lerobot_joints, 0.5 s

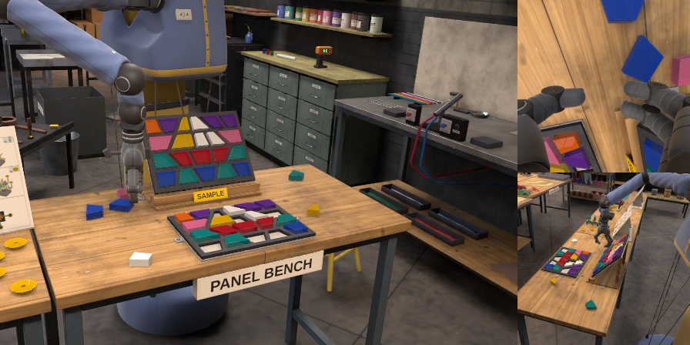R joints 89 71 -117 107 -64 -8 -25, 600 -546 66, -1 0 -100, -85 52 1, 46, tips 0 -35 159, 15 33 160, -15 34 161. Torso joints 896. Base. Camera 1917 -1292 693, -68 65 -34, 68 73 6
{"j1.pos": 89.2, "j2.pos": 70.8, "j3.pos": -116.9, "j4.pos": 106.6, "j5.pos": -63.9, "j6.pos": -7.9, "j7.pos": -24.6, "grip.pos": 30, "thumb_x.pos": 0.0, "thumb_y.pos": -34.8, "thumb_z.pos": 158.7, "index_x.pos": 15.2, "index_y.pos": 33.5, "index_z.pos": 160.3, "middle_x.pos": -15.2, "middle_y.pos": 33.7, "middle_z.pos": 160.5, "t1.pos": 896.4, "forward.pos": 0.0, "left.pos": 0.0, "turn_left.pos": 0.0}

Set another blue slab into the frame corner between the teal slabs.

{"j1.pos": 86.7, "j2.pos": 76.3, "j3.pos": -117.8, "j4.pos": 112.6, "j5.pos": -61.7, "j6.pos": -11.7, "j7.pos": -5.4, "grip.pos": 30, "thumb_x.pos": 0.0, "thumb_y.pos": -35.2, "thumb_z.pos": 158.7, "index_x.pos": 15.2, "index_y.pos": 33.4, "index_z.pos": 160.3, "middle_x.pos": -15.2, "middle_y.pos": 33.3, "middle_z.pos": 160.5, "t1.pos": 895.1, "forward.pos": 0.0, "left.pos": 0.0, "turn_left.pos": 0.0}
